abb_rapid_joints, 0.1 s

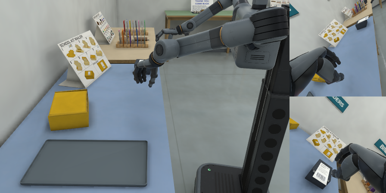R joints 19 114 -50 114 -64 -13 167, 552 -368 1058, 49 6 -87, 86 13 49, 30, tips 17 23 123, 26 70 125, 6 70 125, -15 70 121. L joints 52 108 -66 133 89 -23 7, 511 273 1046, 11 -9 -99, -80 59 -14, 30, tips 17 -23 124, 26 -70 125, 6 -70 125, -15 -71 121. Torso joints 712. Base. Camera 297 1262 1470, 20 -88 -44, -98 -22 0
T_ROB_R: MoveAbsJ [19.1,113.7,-50.2,113.8,-63.7,-12.6,167.2], vmax, fine, tool0;
T_ROB_R: g_MoveTo 29.8;
T_ROB_R: Set_thumb [17.0,23.4,123.4];
T_ROB_R: Set_index [25.6,69.8,124.5];
T_ROB_R: Set_middle [5.6,69.6,124.7];
T_ROB_R: Set_ring [-14.6,70.1,121.1];
T_ROB_L: MoveAbsJ [52.4,107.8,-66.4,133.1,88.8,-23.2,7.3], vmax, fine, tool0;
T_ROB_L: g_MoveTo 30.3;
T_ROB_L: Set_thumb [17.0,-23.1,123.8];
T_ROB_L: Set_index [25.6,-70.1,124.7];
T_ROB_L: Set_middle [5.6,-69.6,124.9];
T_ROB_L: Set_ring [-14.7,-70.6,121.1];
Set_torso [712.3];
Set_base [0.0,0.0,0.0];

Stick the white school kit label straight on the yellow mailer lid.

T_ROB_R: MoveAbsJ [16.5,107.9,-53.1,111.3,-70.8,-22.8,169.1], vmax, fine, tool0;
T_ROB_R: Set_thumb [17.0,23.9,123.6];
T_ROB_R: Set_index [25.9,69.7,124.3];
T_ROB_R: Set_middle [5.6,69.6,124.2];
T_ROB_R: Set_ring [-15.1,70.7,121.2];
T_ROB_L: MoveAbsJ [52.5,107.6,-66.3,133.2,88.3,-23.4,7.9], vmax, fine, tool0;
T_ROB_L: g_MoveTo 30.1;
T_ROB_L: Set_thumb [16.9,-23.3,123.6];
T_ROB_L: Set_index [25.2,-70.0,125.2];
T_ROB_L: Set_ring [-15.1,-70.5,121.2];
